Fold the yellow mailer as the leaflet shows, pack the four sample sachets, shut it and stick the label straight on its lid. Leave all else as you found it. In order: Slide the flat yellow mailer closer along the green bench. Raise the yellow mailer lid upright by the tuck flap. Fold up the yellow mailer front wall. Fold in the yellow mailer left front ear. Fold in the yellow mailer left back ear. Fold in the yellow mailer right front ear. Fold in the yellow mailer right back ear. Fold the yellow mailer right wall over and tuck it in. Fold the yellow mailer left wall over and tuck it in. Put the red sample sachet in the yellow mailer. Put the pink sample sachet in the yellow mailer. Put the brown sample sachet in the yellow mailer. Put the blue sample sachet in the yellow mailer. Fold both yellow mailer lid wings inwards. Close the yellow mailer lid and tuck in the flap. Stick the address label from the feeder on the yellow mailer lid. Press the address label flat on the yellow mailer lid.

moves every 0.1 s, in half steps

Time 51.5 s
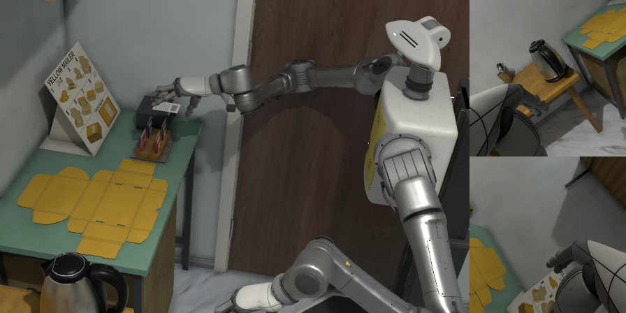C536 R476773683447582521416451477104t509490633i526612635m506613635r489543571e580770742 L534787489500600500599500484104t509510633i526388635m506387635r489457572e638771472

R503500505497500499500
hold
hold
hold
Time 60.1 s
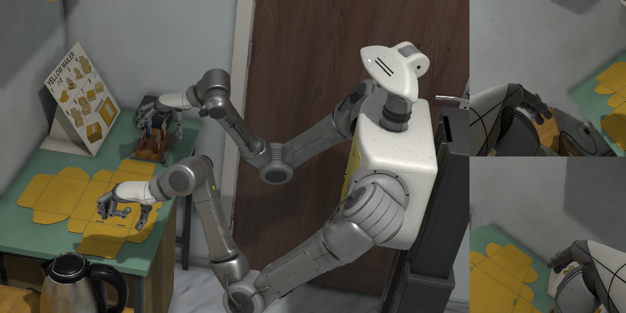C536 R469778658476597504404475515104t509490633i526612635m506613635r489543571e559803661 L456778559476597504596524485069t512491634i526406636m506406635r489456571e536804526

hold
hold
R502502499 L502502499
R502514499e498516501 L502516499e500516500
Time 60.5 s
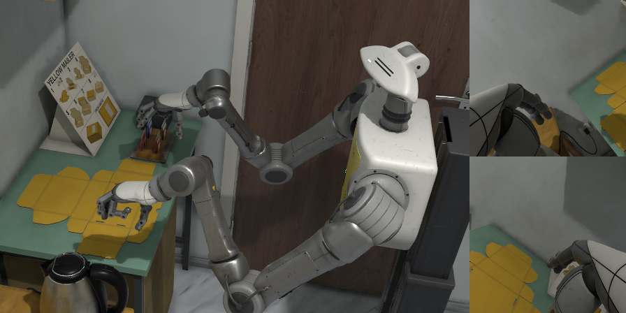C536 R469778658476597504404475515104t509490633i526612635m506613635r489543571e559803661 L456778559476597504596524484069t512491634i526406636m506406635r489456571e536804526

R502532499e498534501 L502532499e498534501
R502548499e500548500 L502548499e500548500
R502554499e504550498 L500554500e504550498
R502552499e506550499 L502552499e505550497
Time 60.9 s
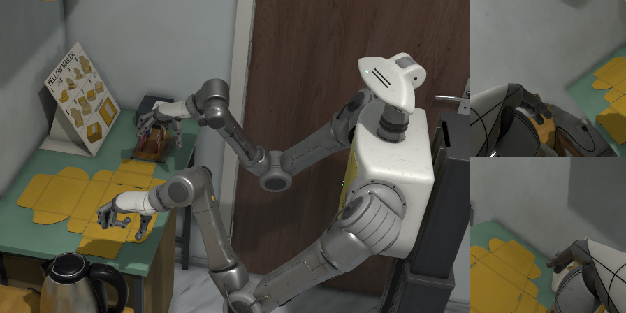C536 R469788658476597504404475515104t509490633i526612635m506613635r489543571e560812661 L456788559476597504596524484069t512491634i526406636m506406635r489456571e537813525

R502544499e500544500 L504544498e500544500
R502540499e498542501 L504540498e498542501
R502536499e496540500 L502536499e494540501
R503522501e491530500 L502522499e489528501
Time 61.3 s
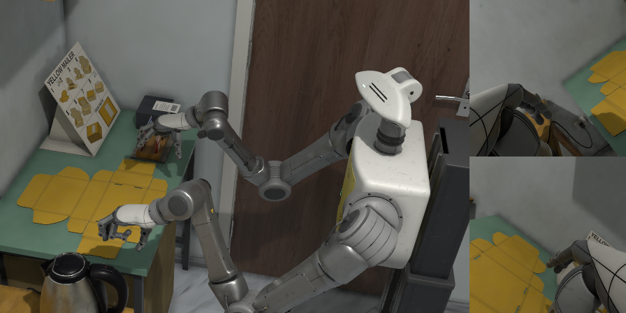C536 R469796658476597504404475515104t509490633i526612635m506613635r489543571e560821661 L456796559476597504596524484069t512491634i526406636m506406635r489456571e537822525

hold
L503498501
hold
hold
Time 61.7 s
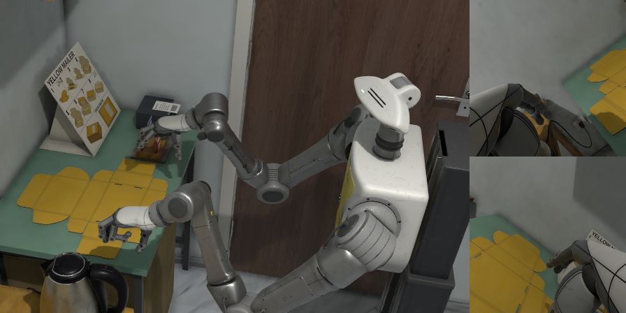C536 R469798658476597504404475515104t509490633i526612635m506613635r489543571e559823661 L456798559476597504596524484069t512491634i526406636m506406635r489456571e536824526

hold
R478512526500500491500 L477510529499500494500e473478485
R454526553497500481500 L455518559498500485500e445454471
R438534571495500475500 L440524574497500481500e431438474
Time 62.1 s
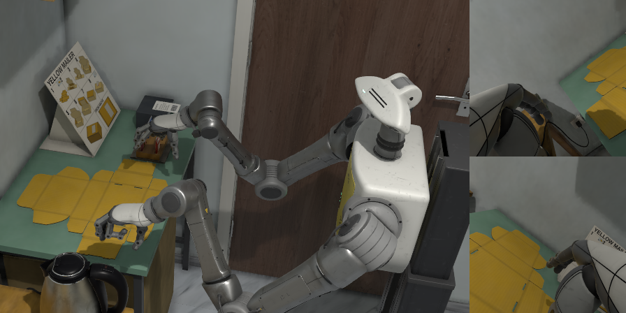C536 R465800663482598504403482515104t509490633i526612635m506613635r489543571e556820664 L452800565481598503597519484069t512491634i526406636m506406635r489456571e531819523

R438534571496500477500 L440526574498500480500e439440502
R443532570497500479500 L444524572499500482500e444438515
R445536567496500480500 L447524573499500482500e449438528
R450548562497500481500 L446528571498500485500e452434529
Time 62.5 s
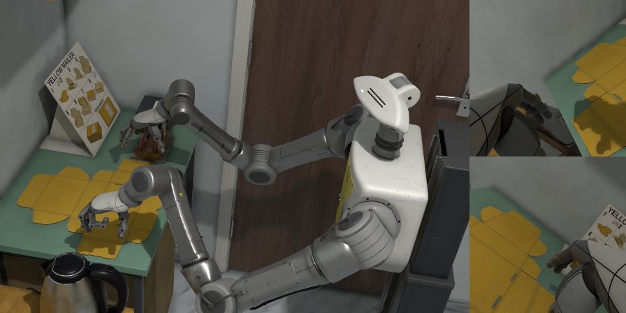C536 R453808677499600500401499515104t509490633i526612635m506613635r489543571e548809670 L440806580495600500599505484069t512491634i526406636m506406635r489456571e519807525

R455560555498500483500 L445534569500500484500e459436537
R464572543498500488500 L449544565501500486500e462436535
R473574531500500491500 L455554559499500487500e471442534
R488550516 L463566545500500491500e478454530
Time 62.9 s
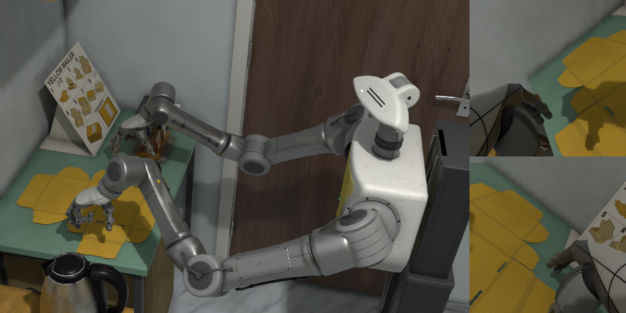C536 R446822687511599498402511515104t509490633i526612635m506613635r489543571e544804672 L430815593507600498598493484069t512491634i526406636m506406635r489456571e511794532

R497518504 L472570536502500495500e492474534
L486548519
L497518506503500501500
hold
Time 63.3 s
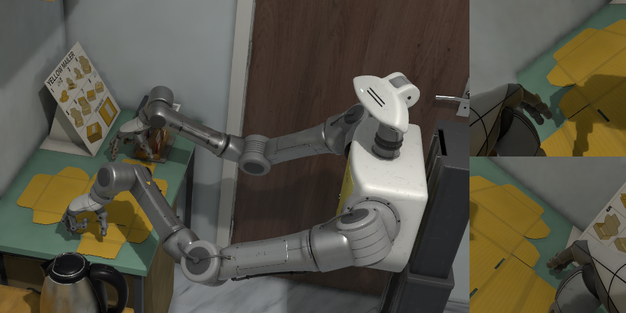C536 R445825687511599499402511515104t509490633i526612635m506613635r489543571e545804672 L426825598511599498598489484069t512491634i526406636m506406635r489456571e511790537

hold
R502498499
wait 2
R503496496
hold
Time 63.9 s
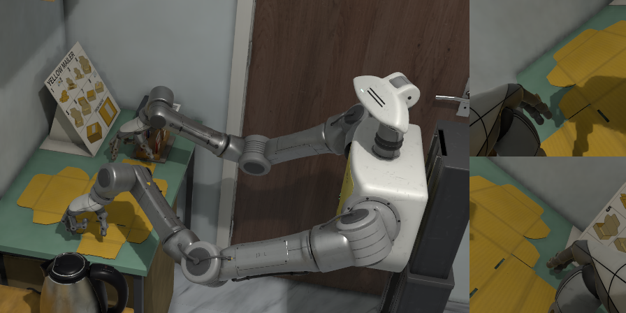C536 R445825688510599499402510515104t509490633i526612635m506613635r489543571e545804672 L426825598510599499598490484069t512491634i526406636m506406635r489456571e511791536

hold
hold
R503522496 L504522498
R505546493498502501500 L506544499
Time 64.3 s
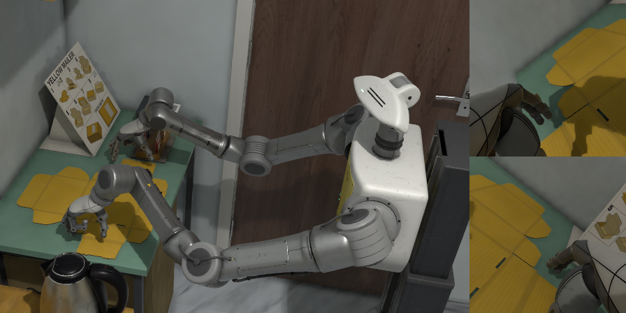C536 R445828687510599499402510515104t509490633i526612635m506613635r489543571e545805672 L426828598510599498598490484069t512491634i526406636m506406635r489456571e511791536

R507548487 L512546500
R511528483 L517530502
R525508475 L530512497
R541502471 L542504488
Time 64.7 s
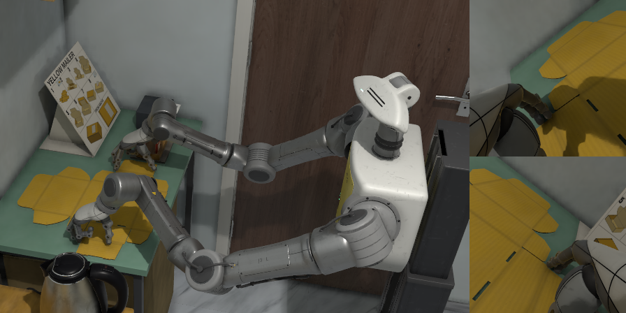C536 R448833683509600498402510516104t509490633i526613635m506613635r489543571e549810670 L430833599509600499598490484069t512491634i526405636m506406635r489456571e514796536

R550500470 L549502482499498498500e509526463
R551502472m501499500 L552502478m501500500e509524458
R552502474 L551502476
R552502474m501497501 L552502474i500502499
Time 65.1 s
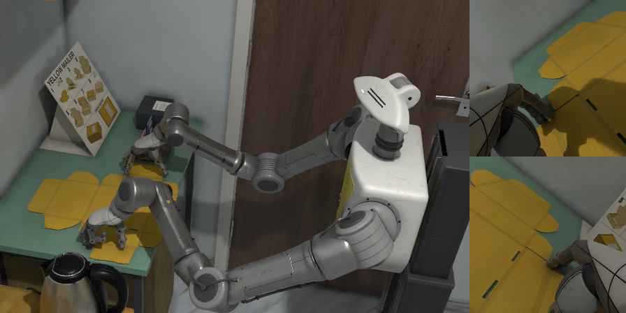C536 R458833678508600498402509516104t509490633i526613635m507614635r489543571e556818668 L440833595509600499598491485070t512492634i526405636m507406635r489456571e516803527

R553502475 L552502474
R551502476 L553502475
R551502476m500497501 L551502476m499501500
R553502475m500497501 L550502475i500500501
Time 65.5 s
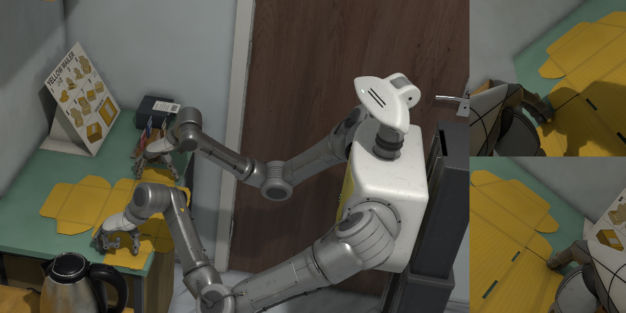C536 R468833673508600498402508516104t509490633i526612635m507614635r489543571e563824666 L450834590509600499598491485069t512492634i526407635m507406635r489456571e521809521

R552502474 L550502475
R548502476m500496501 L548502476m500501501
R532502484 L532502484
R514496497 L516500491499502498500
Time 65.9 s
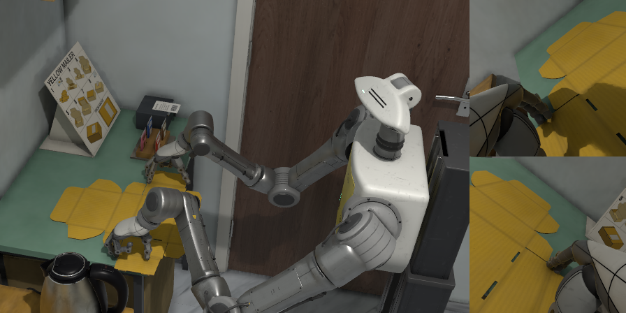C536 R476833670508600498402509516104t509490633i526612635m507613636r489543571e568828664 L458833586509600499598491485070t512492634i526406636m507406636r489456571e525814516

R504466511 L515486490501510502500m500502500
R501432513 L526474481502520508500
R498428476500500504500m500501499 L539476476503528514500m500500499
R496450436502500508500m500502499 L545492478504530516500m500499500e526514435
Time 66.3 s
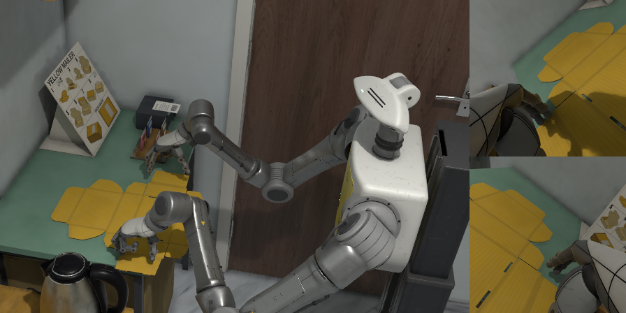C536 R475822668507600498402507516104t509490633i526612635m507611636r489543571e564825666 L463830583502600499595498470069t512492634i526407636m507407635r489456571e528816509

R498478442502500508500 L531502485503520510500
R497490474 L512502493502510504500
R501500497m500501500
hold
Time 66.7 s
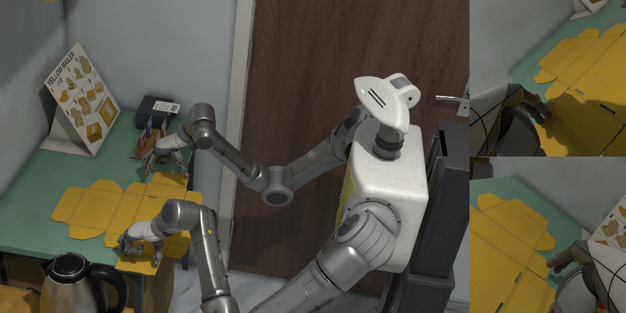C536 R475821663505600499401505516104t509490633i526612635m507612635r489543571e563825662 L465831582498600500593502464069t512492634i526407636m507406636r489456571e530817502

R498494496 L503500501
R471472484 L501510502500498500500
R441452468 L500522504
R423440460 L499526503500498500500
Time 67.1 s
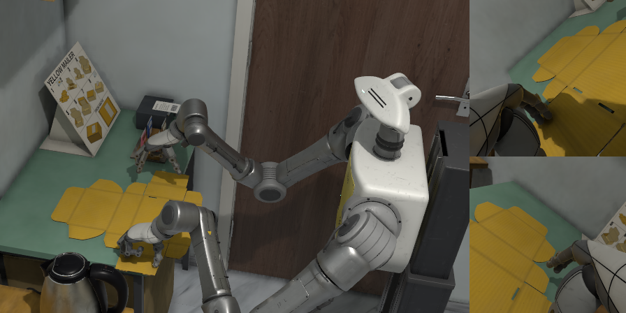C536 R469816660505600499401505516104t509490633i526612635m507613635r489543571e556821660 L465833582499600500593501465069t512492634i526407636m507406636r489456571e531818503

R422438458500498500500 L502518499501498502500
R424434457 L505510497503498514500
R422436458e432422501 L510508497504500528500
R421442457e436418504 L512508498506500536500
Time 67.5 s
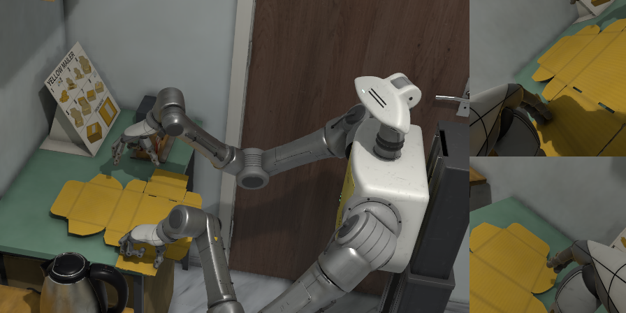C536 R451802650506600499401506515104t509490633i526612635m507613635r489543571e541807657 L466833582487599502593513465070t512492634i526407636m507407635r489456571e534820502

R420446458 L512508498507500537500m500499500
R416456451 L511508496507500537500
R411468446e447418470 L511510496507500537500
R412480444e452416474 L510510497505500538500t500498500
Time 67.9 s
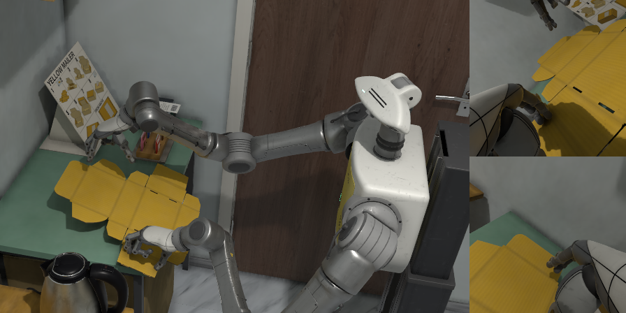C536 R433794640507600499401507515104t509490633i526612635m507613635r489543571e529790653 L467832582462592506586538466070t512492634i526406636m507407635r489456571e543826497

R412488444 L508510498506500536500m500499501
R411494442 L506510499505500525500i500500499
R414502443
R436534458 Lm500499500
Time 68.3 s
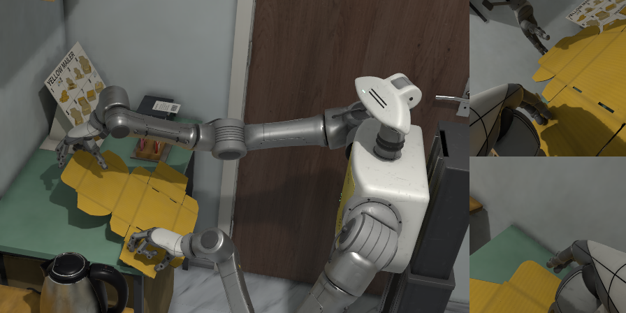C536 R417793630507600499401507515104t509490633i526612635m507613635r489543571e520771642 L468832582450586508580550467069t512492634i526407635m507406635r489456571e550830495

R462564477 L496510500
R484556493 Lt500498500
R495524498 Li500500501
R501504502 Lm500499501
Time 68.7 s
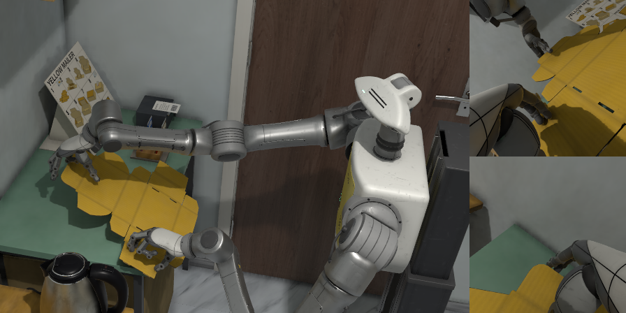C536 R412802627506600499401506515104t509490633i526612635m507613635r489543571e519768636 L468832582450586508580550467070t512492633i526406635m507406635r489456571e550830495

hold
hold
Lt500498501
hold
R501502502 Lt500497501
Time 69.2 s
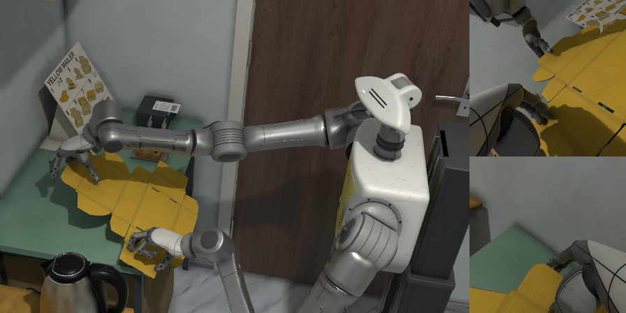C536 R412802627505600499401505515104t509490633i526612635m507613635r489543571e520769637 L468832582450586508580550467070t512492634i526407636m507406635r489456571e550830495

hold
hold
R503500501 Lt500499500m500500501
Lt500495500i500502500m500503500r500500499
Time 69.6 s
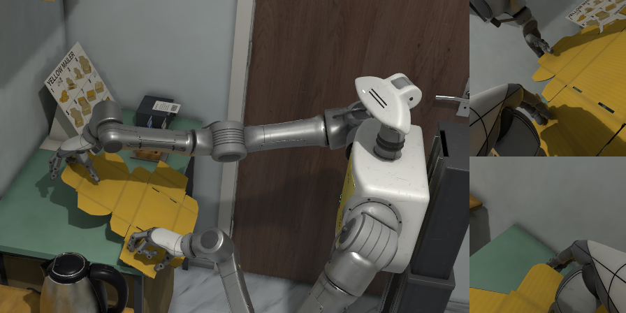C536 R412802627505600499401505515104t509490633i526612635m507613635r489543571e520769637 L468832582450586508580550467069t512492634i526407636m507406635r489456571e550830495

Lt500491500i499504500m500505500r500500497
R507498501 Lt500490500
R519498497 Lt500491500m500504500r500500497
R528496496 Lt500493500m500501500r500500497
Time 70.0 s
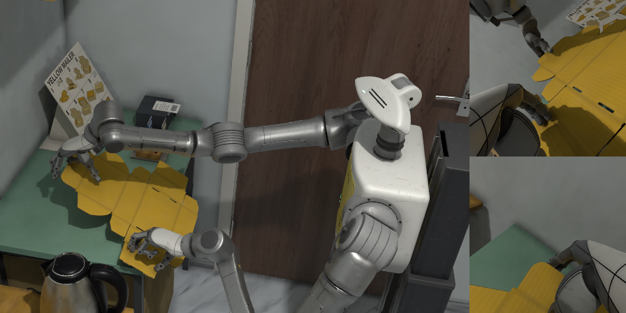C536 R413802627505600499401505515104t509490633i526612635m507613635r489543571e520772638 L468832582450586508580550467066t512492634i525410636m507408635r489456568e550830495

R532496496 Lt500495500i500499500r500500497
R534484495 Lt500496500m500499500r500499497
R537466493501498502500 L493512499t500497500i500498500r500499499
R542452493500498504500i500495502e511522528 L490514499501500497500r500500501
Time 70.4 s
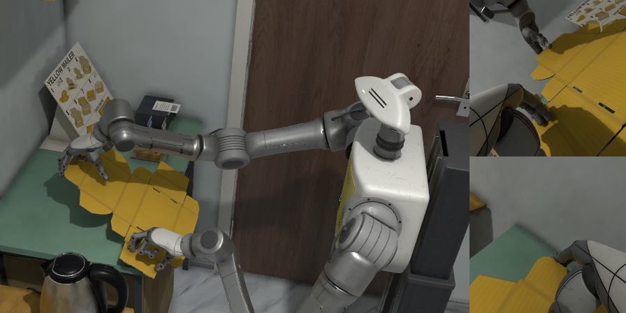C536 R420798626503600499401503515104t509490633i525618633m507613635r489543571e523779642 L468832582450586508580550467067t512492634i525410636m507409635r489455565e550829495

R547450495501500506500i500493502e512518546 L488518500499498489500t500497500r500500503
R558454493502500508500i501492503e514518559 L484520500497498479500t500498500
R571458488502498508500i501492503e520528553 L480524502494498469500i500497500r500500502
R585466488500496509500e527544540 L480526502494498464500r500501502
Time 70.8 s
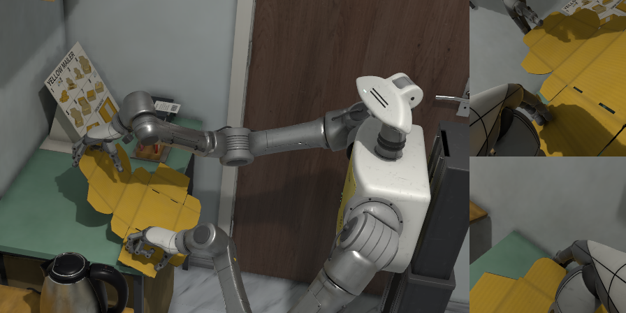C536 R431788624495600500401495516104t509490633i526614634m507613635r489543571e526784652 L467832582462592507586538466067t511493633i525410635m507409635r489456568e545826496

R593476490500494509500e531554531 L482528501493498463500
R598488500500488509500i500496501e541560537 L486530499493498463500
R602496515500478512500 L487530498494498464500
R601502526497470511500i500499500 L490530499495498471500
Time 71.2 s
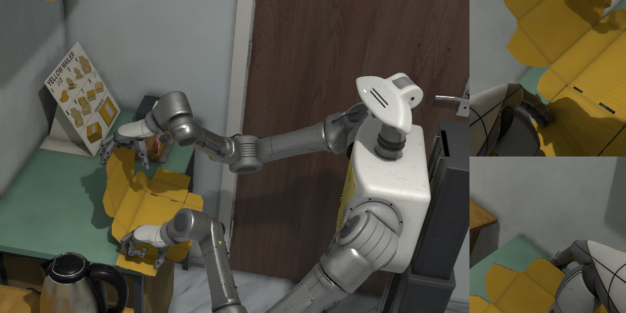C536 R451784624486599500401486507104t509490633i526609636m507613635r489543571e535797660 L466833582487599503593514465067t511493633i526410635m507409635r489457569e535821501

R600506532495464507500i500501500 L495528498495498478500m500498501r500500501
R597508535496462505500 L497528499496498484500
R596510538496462502500
R594514537496460502500i499499500
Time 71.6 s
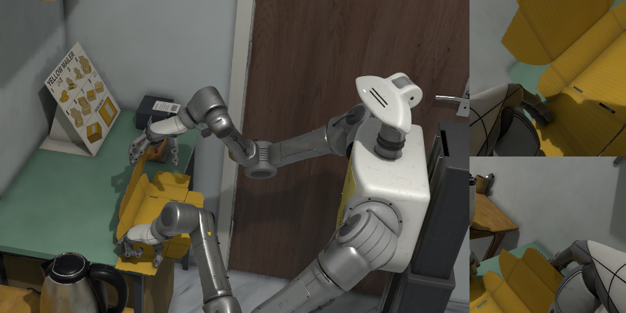C536 R471786630481598493404480483104t509490633i526611635m507613635r489543571e549809672 L465834583499600501594501465067t511493633i526410635m507409635r489457570e531818504

R587518539495460503500
R583526539495460503500
R580536533495460503500i500503499
R572548527495460503500i500505498
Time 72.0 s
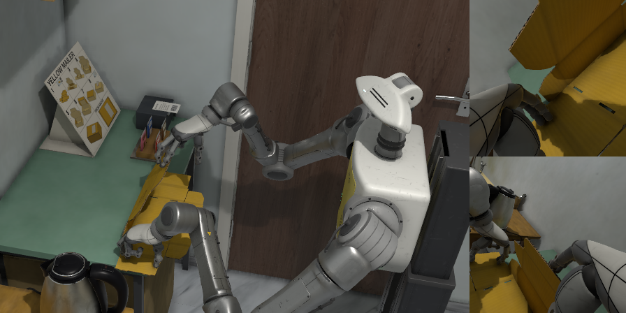C536 R488791637480597485413475458104t509490633i525608636m507613635r489543571e565817682 L465834583499600501594501465067t511493633i526410635m507409635r489457570e531818504

R559562520494460506500i501506498
R546578513496462505500
R534592508495462503500i501505498e584540504
R525602504496470502500e578538491
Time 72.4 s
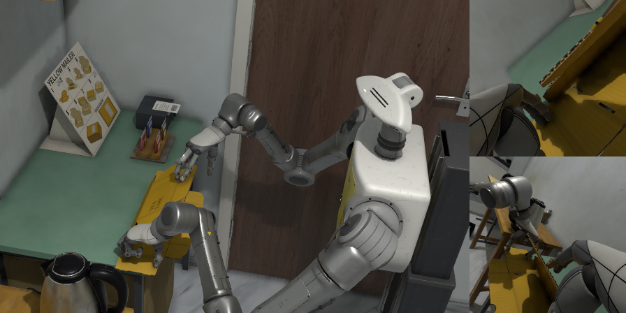C536 R499805640481595477428471437104t509490633i526612635m507613635r489543571e584825686 L465834583499600500594501465067t512493633i526410635m507409635r489457570e531818504

R519610501496480502500i500504499e573538483
R513590499e557528482
R504548500
R504492500502498499500
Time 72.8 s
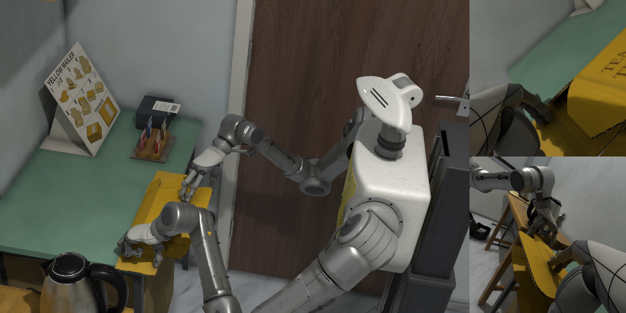C536 R502822640482595473435468431104t509490633i526616634m507613635r489543571e596831683 L465834583499600500594501465067t512493633i526410635m507409635r489457570e531818504

R514442501502494499500i500499500
R515412506500492500500i500498501
R500404509500494500500i501497501e445460533
R475414514497496499500i500497501e434458525
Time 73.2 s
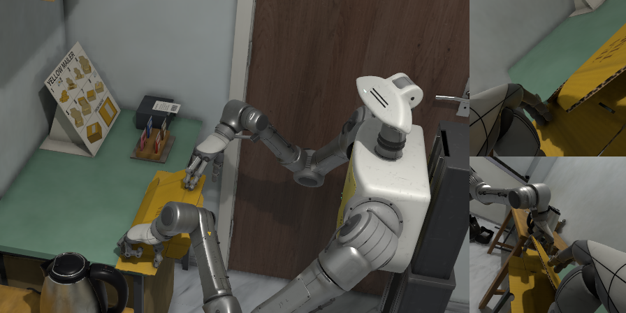C536 R504810641483595473437468429104t509490633i525616634m507613635r489543571e589825689 L465834583499600500594501465067t512493633i526410635m507409635r489457570e531818504

R449426519496496502500i500497501e426456518
R428438526495498503500i500498501e427456513
R418446529493500504500i500498501e430456506
R414454534494500506500e436458501
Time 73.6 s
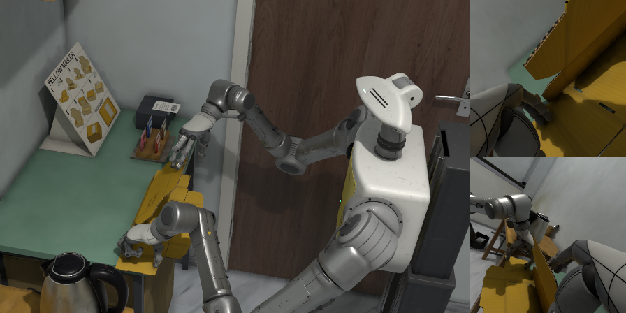C536 R491794646482593469439465429104t509490633i526613635m507613635r489543571e574816692 L465834583499600500594501465067t511493633i526410635m507409635r489457570e531818504

R410466536495500507500i500499500
R407476535494502506500
R405484534494502506500i500501500
R402492534495502507500
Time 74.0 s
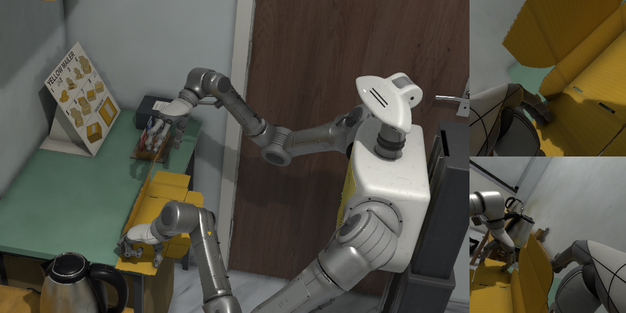C536 R472788654479591465440460431104t509490633i525609636m507613635r489543571e562807692 L465834583499600500594501465067t511493633i525410635m507409635r489457570e531818504

R402500534495502507500
R407510531497502506500
R417518528497502506500
R429520532
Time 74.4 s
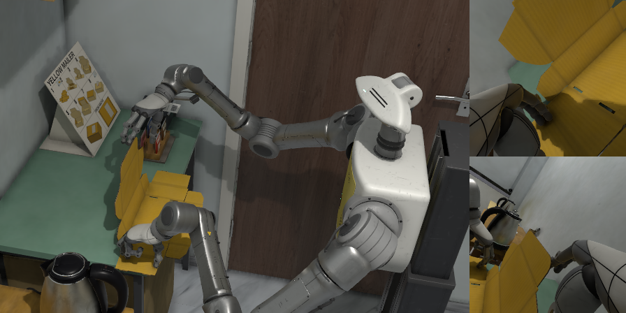C536 R453789660476589461442455432104t509490633i525612635m507613635r489543571e552799689 L465834583499600500594501465067t511493633i525410635m507409635r489457570e531818504

R439516543499500503500
R451506561503498501500
R467496580504496500500
R482492574506498499500
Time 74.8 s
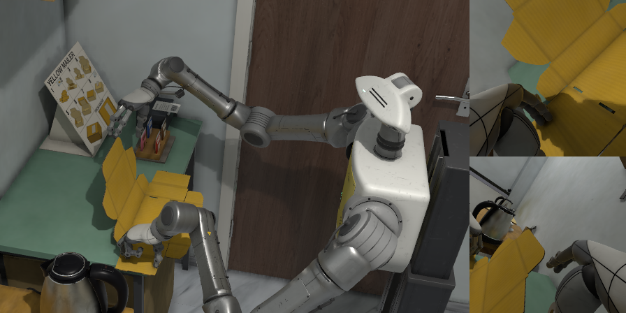C536 R443791672477589461444455431104t509490633i525612635m507613635r489543571e545787690 L465834583499600500594501465067t511493633i525410635m507409635r489457570e531818504

R493494541
R499498510
hold
hold
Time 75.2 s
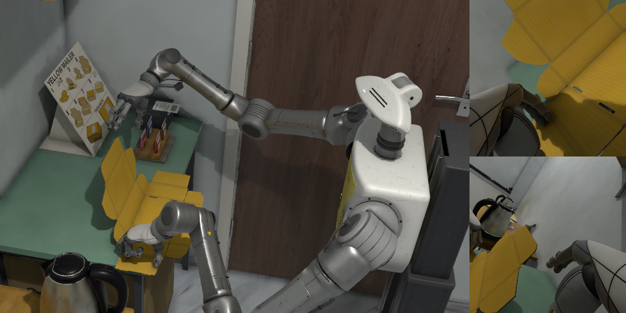C536 R442790677477590462444456430104t509490633i525612635m507613635r489543571e543783691 L465834583499600500594501465067t512493633i525410635m507409635r489457570e531818504

R499502498500500500500
R506502494502498499500 L505520497t501493500i500501500m500503500
R538502481511492499500 L522492502503498505500t501482499i500506499m500508499r500500499
R576502467518486499500 L543464511505498513500t502468496i499514499m499515498r500500497e512510493
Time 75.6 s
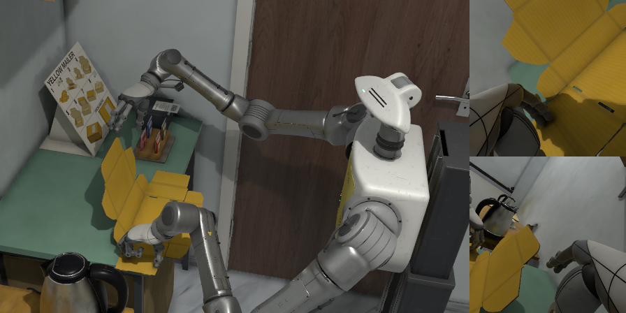C536 R445791676478591464445458428104t509490633i525612635m507613635r489543571e545785692 L466834583498600501594502465060t512488633i525411635m507411635r489457570e532819503

R600498458522482499500e549554519 L574452523508498527500t504460491i499520497m499520495
R607496454524482498500 L601460529510498535500t502470491i499518497m500518496r500500497
R603498455524482498500 L610476533512498534500t497518504i501494501m501494503r500500504
R565500469514486497500 L572486522508498523500i501487503
